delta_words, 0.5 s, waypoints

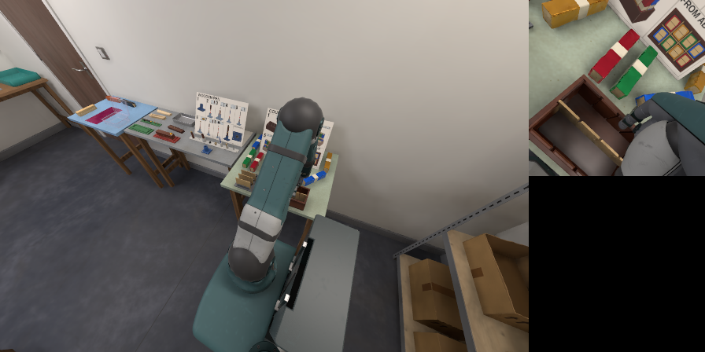R 165 751 535, -15 89 -43, 34 46 82, 70, tips 15 -12 123, 15 102 125, 6 43 74. Base. Head -64 50. Camera 855, 0 77 64, 100 0 0

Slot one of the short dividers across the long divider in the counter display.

R left 54 up 10 away 19 tipnear 3 ccw 33 tipright 3 close 37t500525487i501473483m500500500 B500500500
